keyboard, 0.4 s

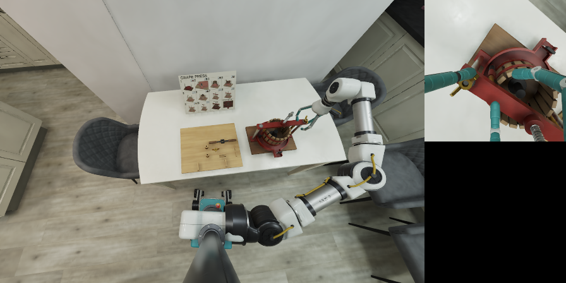R 547 756 438, 0 100 0, -98 0 -22, 59, tips 0 -39 200, 30 17 199, -30 17 199. Base. Camera 1772, -1 92 39, 100 1 0

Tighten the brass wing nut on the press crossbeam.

> a13 f1 w24 x4 thumb 0 3 -1
